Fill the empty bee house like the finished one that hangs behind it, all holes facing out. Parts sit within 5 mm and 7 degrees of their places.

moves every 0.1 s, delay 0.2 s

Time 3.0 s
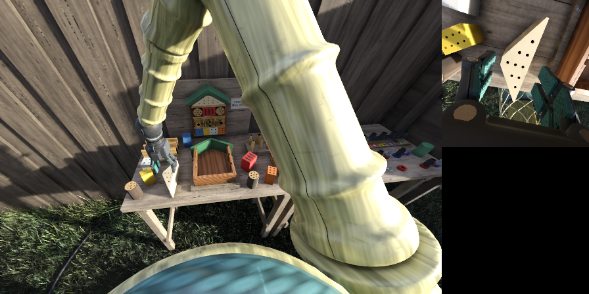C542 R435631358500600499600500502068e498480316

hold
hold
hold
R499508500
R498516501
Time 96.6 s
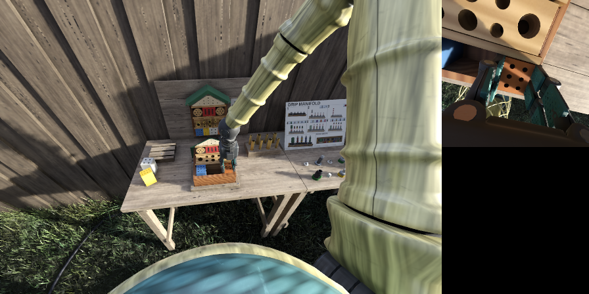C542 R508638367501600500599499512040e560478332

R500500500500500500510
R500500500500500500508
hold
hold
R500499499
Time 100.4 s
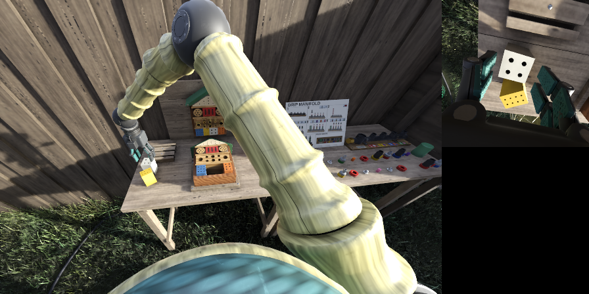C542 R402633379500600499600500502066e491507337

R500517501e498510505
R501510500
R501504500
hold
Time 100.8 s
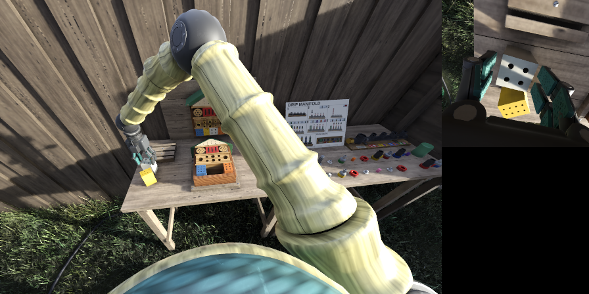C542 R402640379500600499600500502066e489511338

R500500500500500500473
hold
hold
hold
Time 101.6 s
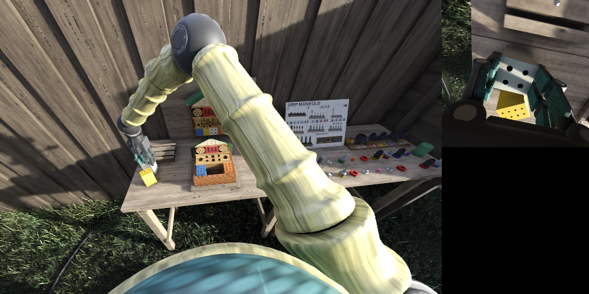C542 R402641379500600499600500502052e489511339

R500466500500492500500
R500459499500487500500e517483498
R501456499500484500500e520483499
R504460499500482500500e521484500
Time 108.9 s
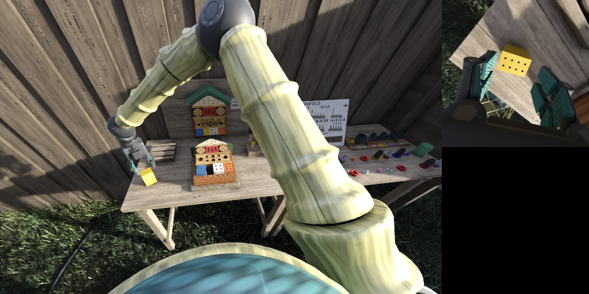C542 R407632362501600500581499559066e502504341

hold
R500508500
R500517500
R500520500
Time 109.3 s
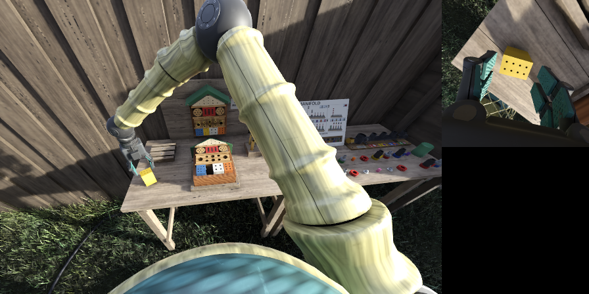C542 R407632362500600500581500559066e502504341

R500516500
R501510499
R501504500
hold
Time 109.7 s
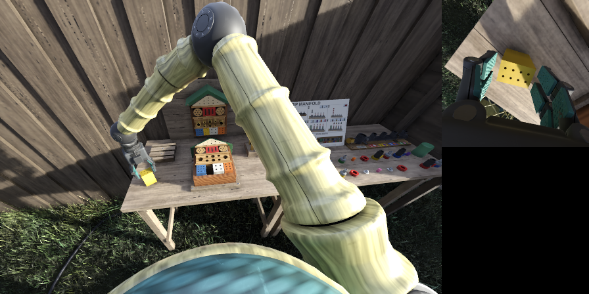C542 R407639361500600500581500559066e499508342

R500500500500500500473
hold
hold
hold
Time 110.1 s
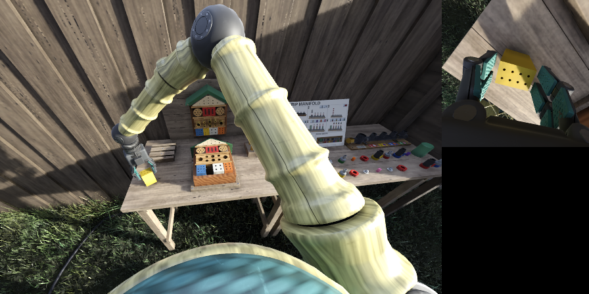C542 R407641362500600500581500559058e499508343

hold
hold
R500489500e505495500
R500477500501498500500e509490498
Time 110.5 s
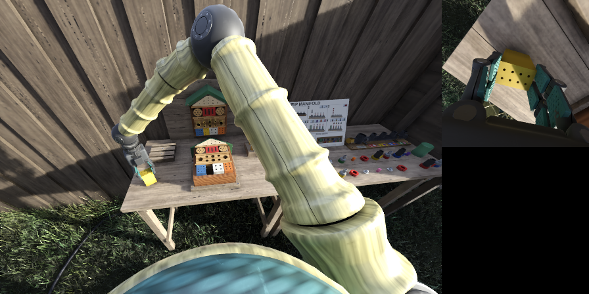C542 R407641362500600500581500559052e499508343

R500461500501493500500e516484497
R501451499500487500500
R506448500499484500500
R515454500499482500500
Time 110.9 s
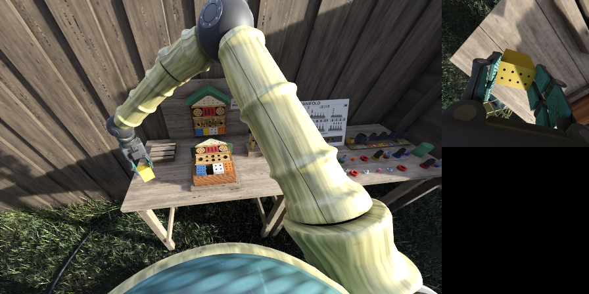C542 R407629362500600501576499565052e503504342

R530467501500481500500e541485505
R544481502500482499500e548489508
R552491503499483499500e552492509
R555498503499483500500e553495508
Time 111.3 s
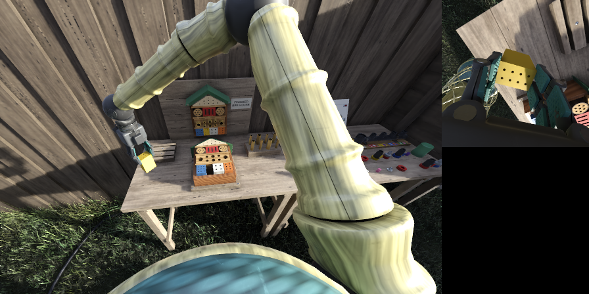C542 R419611362500600501553499585052e522495343

R556500502500484500500e553496506
R556500502500484499500e554498505
R556499501500484499500e554500503
R556501502499484499500e555503502
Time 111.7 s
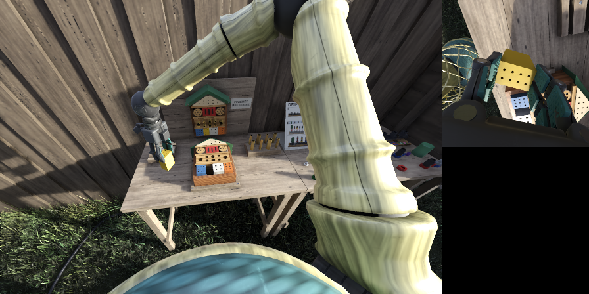C542 R440610363500600501534499594052e540493345

R556500502499483499500e556504499
R556500502500484499500e556506497
R554500502500484499500e556507495
R552502502500485499500e553509494
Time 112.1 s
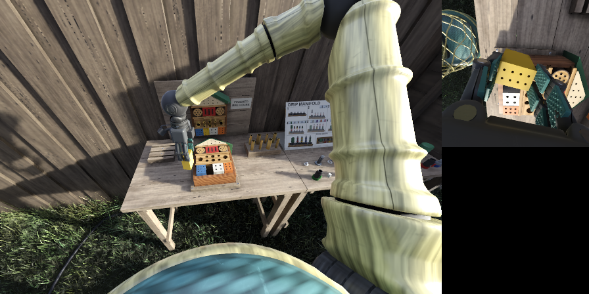C542 R467610364500600501507499600052e571494344

R539506502500489499500
R525509501500492499500
R511507500
hold
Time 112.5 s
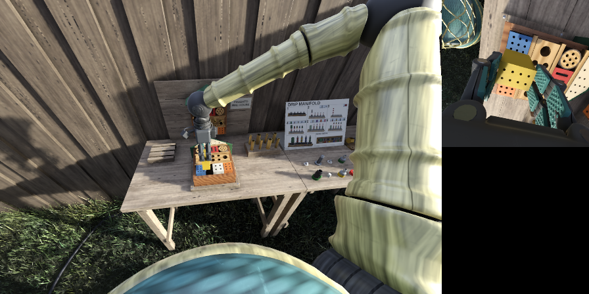C542 R484612365500600502490498599052e586497343

R499499500500500500500
hold
R500500500
R499505500
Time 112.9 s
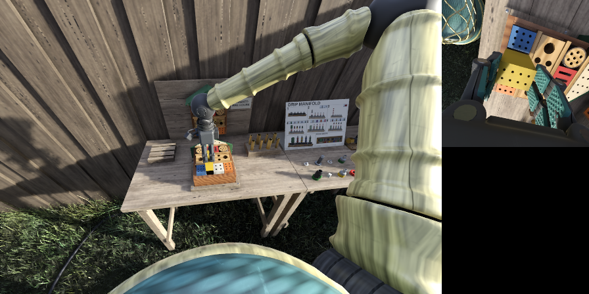C542 R486613365501600501487499599052e588498343

R499510500
R500515501
R500517500e497509508
R500520499
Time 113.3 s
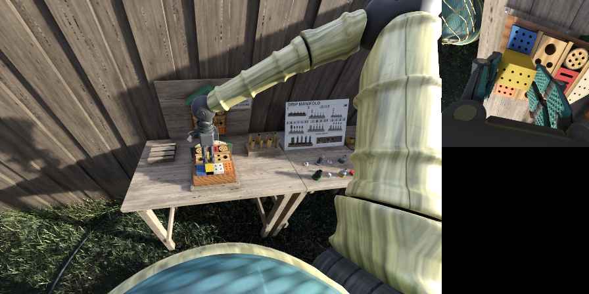C542 R486617365501600501487499599052e587499344

R500523500
R500527500
R500528499
R500521499e495512509
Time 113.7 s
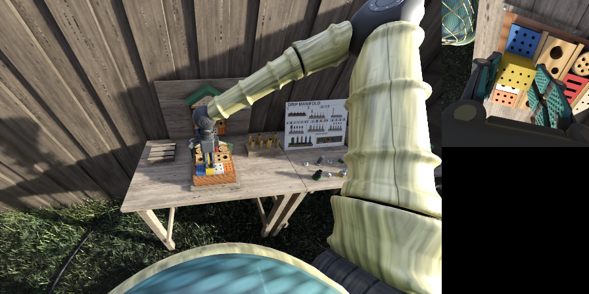C542 R486626365501600501487499599052e585502347

R500513499e498509506
R500506500e499503502
hold
hold
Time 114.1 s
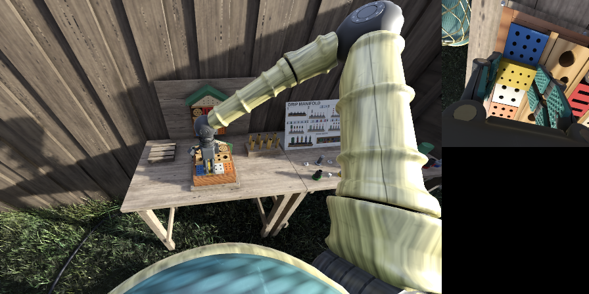C542 R486634365501600501488499599052e582506350

hold
R500500499500500500510
R500500499500500500508
hold
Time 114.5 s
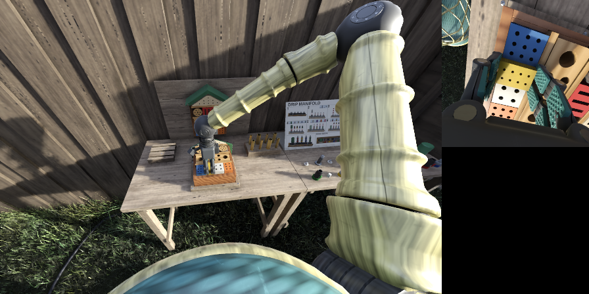C542 R486634365500600501488499599055e582507351

hold
hold
hold
R499489500
R502478502500500500497
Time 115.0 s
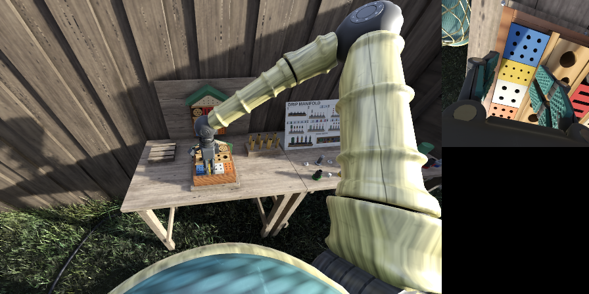C542 R486634365500600501488499599060e582507351

R513474513
R525479525500500500493e533502490
R533488535e537509493
R537496539499500500496e536512494
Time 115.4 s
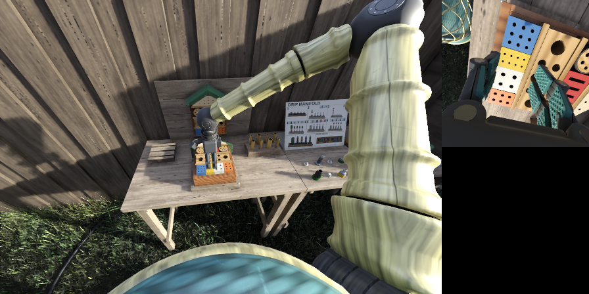C542 R491625371500600502488498599052e591504347

R538499540e532513494
R538500539501501500496e529513494
R538500540e526513495
R539500541501500499496e522514496
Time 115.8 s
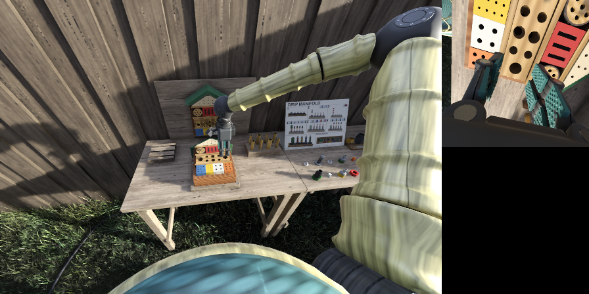C542 R506624385500600500488500599044e602509344

R539501541e520514496
R538500540500500500495e518513496
R538499540e516512497
R538499540501500499496e514512498
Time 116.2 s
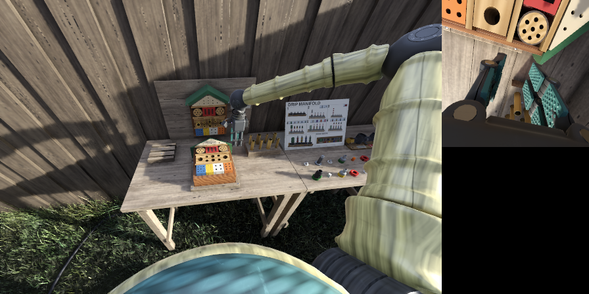C542 R523624402500600501488499599036e613515342

R537501540e510512500
R535502538e508512501
R528504529501500500500
R518505519
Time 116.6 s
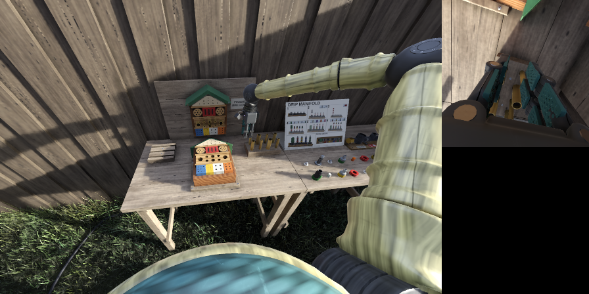C542 R540624420500600501488499599029e619521341

R508504509
hold
hold
hold
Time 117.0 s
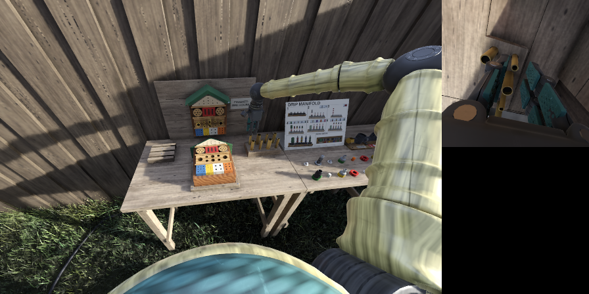C542 R547626427500600501488499599029e621525342

hold
hold
hold
R498499500
hold
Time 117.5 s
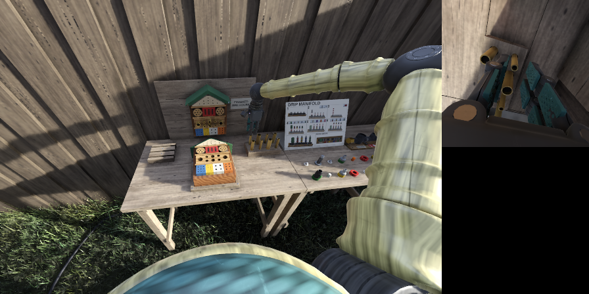C542 R547626427500600501488499599029e621524342

hold
hold
R500505499
R500511499
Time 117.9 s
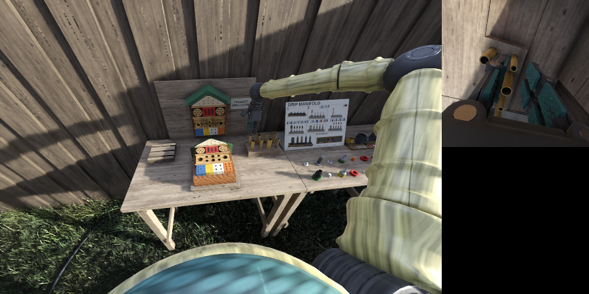C542 R547626427500600501488499599029e620524342

R500515499
R500516499
R500514499
R500511499
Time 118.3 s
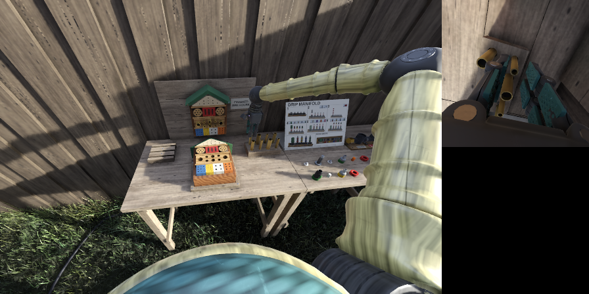C542 R547632427500600501488499599029e620526343

R499507500
hold
hold
R500500499500500500470
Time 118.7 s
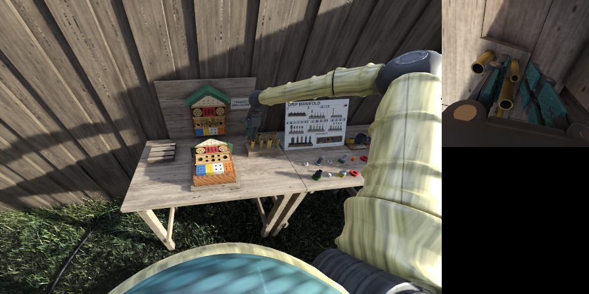C542 R547636427500600501488499599029e619527344

hold
hold
hold
hold
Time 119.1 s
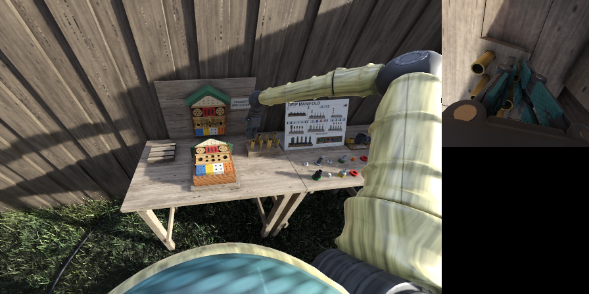C542 R547636427500600501488499599008e619527344

hold
R499489500e502499498
R499477500e504495495
R499462499e504487491
R498452498e503482489
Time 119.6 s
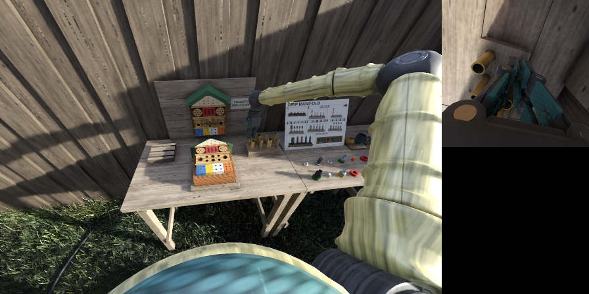C542 R547633427500600501488499599007e620526343

R493449495e501480489
R485454491e497480491
R472469482e491482496
R460484474e485485501
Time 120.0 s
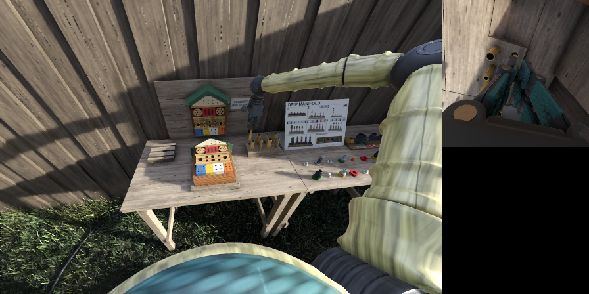C542 R546616426500600502488498599007e621520339

R454494471e481486504
R454498470e479487505
R454501470e478488506
R454501470e476488507
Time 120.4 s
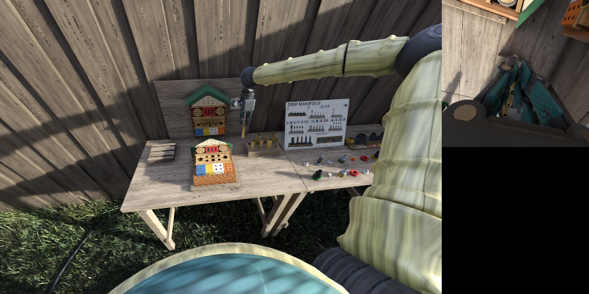C542 R528606415500600502488498599007e613511339

R454500470e475488507
R454500470e473488507
R454500470e471489506
R455500470e469489506
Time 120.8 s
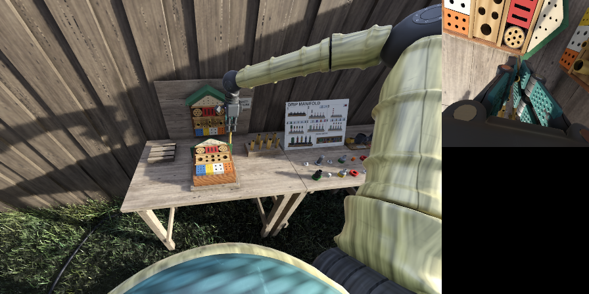C542 R508607402500600502488498599007e602506342

R455500470e468489506
R457501472e468491506
R468506479e474495506
R480509487e483500505
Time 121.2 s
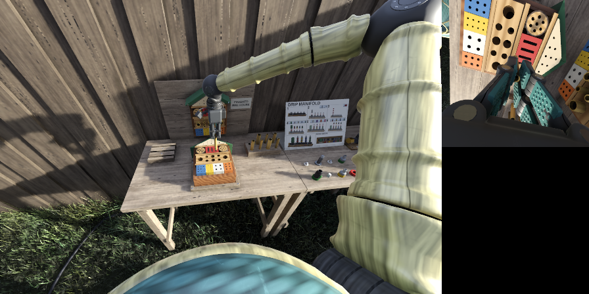C542 R491607391500600502488498599007e591502344

R491506494
hold
hold
R500500500
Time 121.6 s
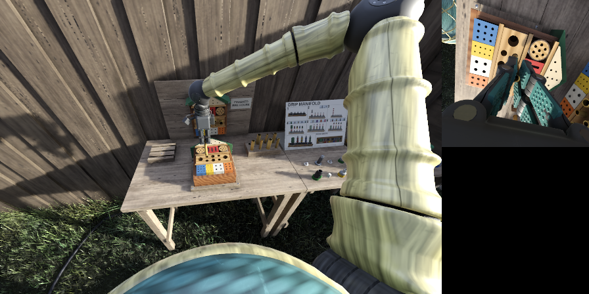C542 R481610384500600502488498599007e583501346

hold
hold
R501500500
hold
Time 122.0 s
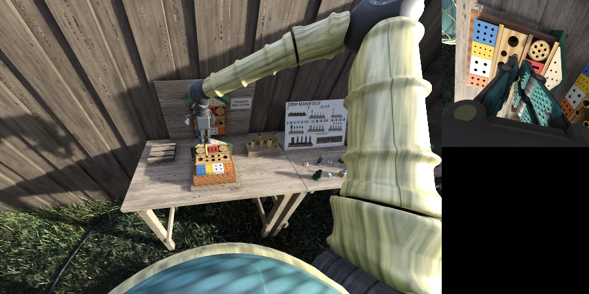C542 R481610385500600501488499599007e583501346

R500500500
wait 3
R500501500
R500504500
R500505499
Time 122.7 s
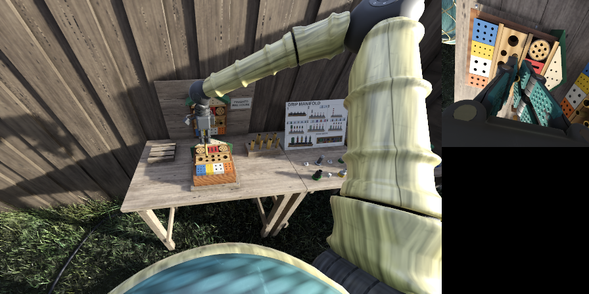C542 R481610385500600501488498599007e583501346

R500505499
R500505500
R500506500
R499505500
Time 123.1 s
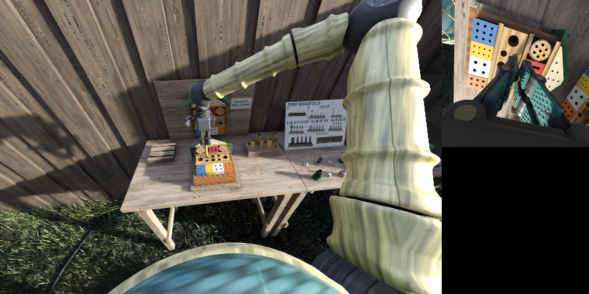C542 R481612385500600501488499599007e583501347

hold
R500500499
hold
R500500500
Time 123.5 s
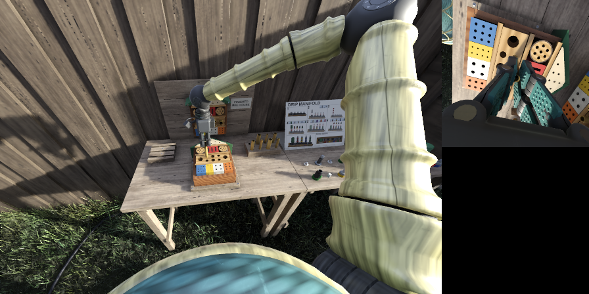C542 R481614385500600501488499599007e582502347

R500502500
R500509500
R500518500e497508507
R499526500e495512510
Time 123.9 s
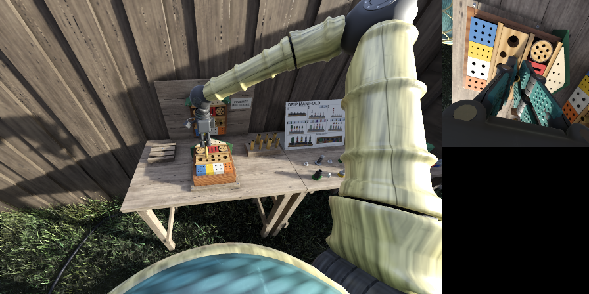C542 R481614385500600501488498599007e582502348

R499532500e493513510
R500531499e492513509
R500527499e494511508
R500518500
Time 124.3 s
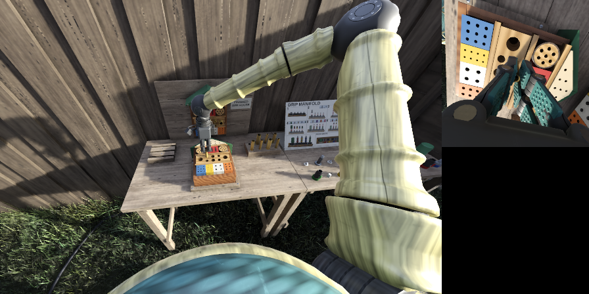C542 R481625385500600501488499599007e579506351

R500511500
R500505500
hold
hold
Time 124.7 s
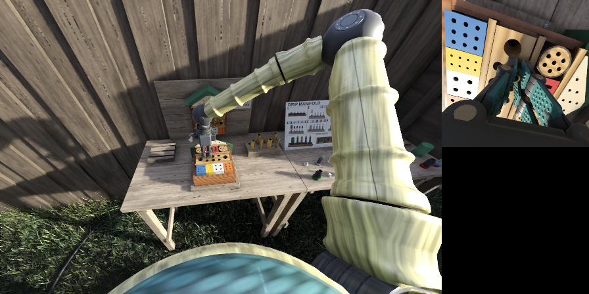C542 R481633385500600501488499599007e577510354

R500500500500500500510
R499500500500500500507
hold
hold
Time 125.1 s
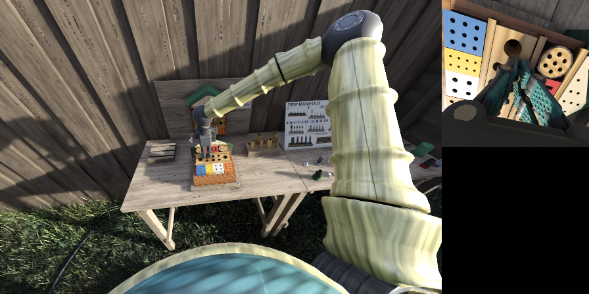C542 R481634385500600501488499599017e577510354

hold
hold
R500498499
R500489499
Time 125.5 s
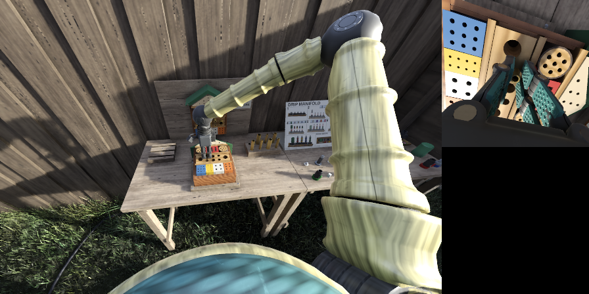C542 R481634385500600501488499599015e577510354

R503480501
R516478506e521494491
R531481512500500500503e534498489
R544489517e541503489
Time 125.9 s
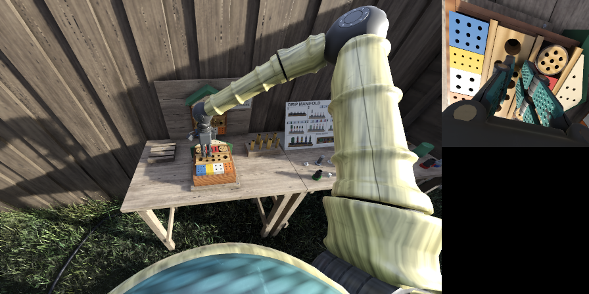C542 R482629385500600502488498599014e579508352

R550496519500500500504e542507489
R551499520e542509488
R551500520500500499500e540510487
R551500520e537510487
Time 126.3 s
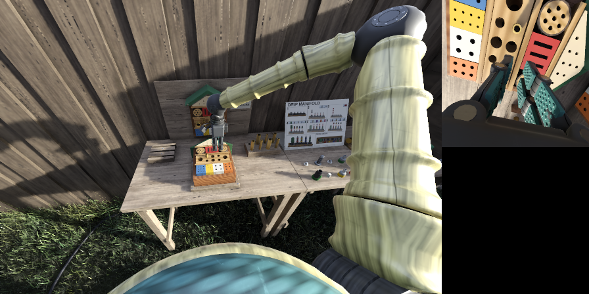C542 R502624393499600502488498599020e600510346

R551500520500500499504e537511486
R551499520e535511485
R550500520e533512485
R550499520e531512485
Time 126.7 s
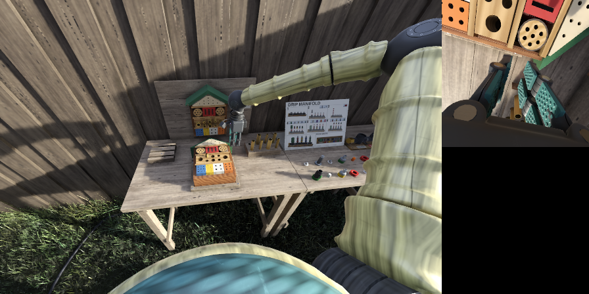C542 R522624400500600501488499599024e613514341

R550500520500500499504e529512485
R550500520e526512486
R548501518e523512487
R537503515e517510491
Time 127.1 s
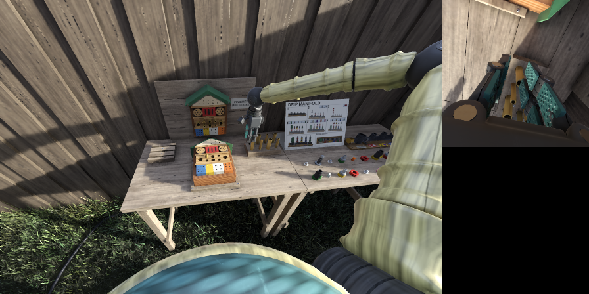C542 R544624409500600501488499599028e627519335

R524506509e510508496
R510504505
R502501501
hold
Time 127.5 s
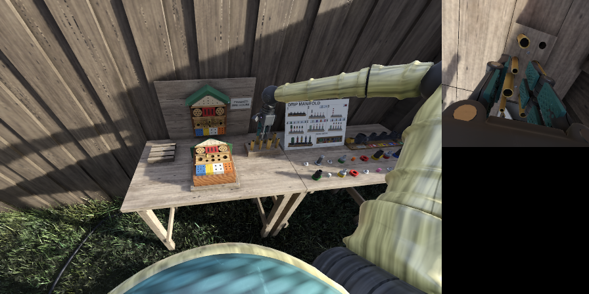C542 R561626415500600501488499599028e634525331

hold
hold
hold
hold
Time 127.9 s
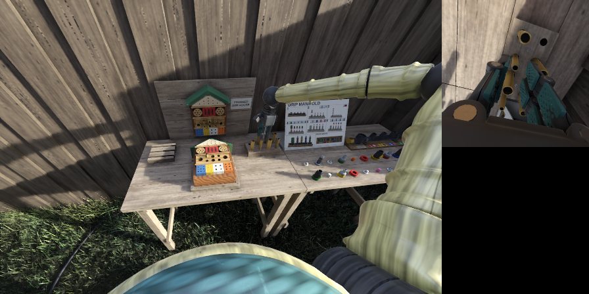C542 R562626415501600501488499599028e635525331

R498498499
hold
R499499500
hold
hold
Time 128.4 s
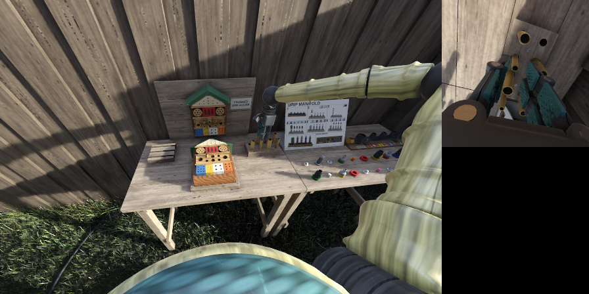C542 R561626415501600501488499599028e635525331

R499506499
R499512499
R500515499
R500515500
R499514500
